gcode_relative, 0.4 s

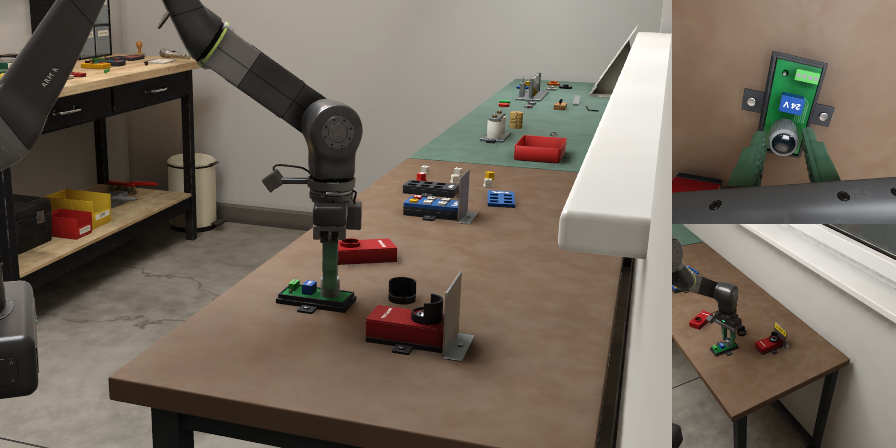R 595 -112 894, 0 0 -100, 35 94 0, 34. Base. Camera 187 -1327 1341, 31 91 -27, 95 -32 1

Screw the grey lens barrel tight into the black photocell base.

G91 G1 X-0.4 Y-0.2 Z0.3 A0.0 B0.0 C0.2 S20.3
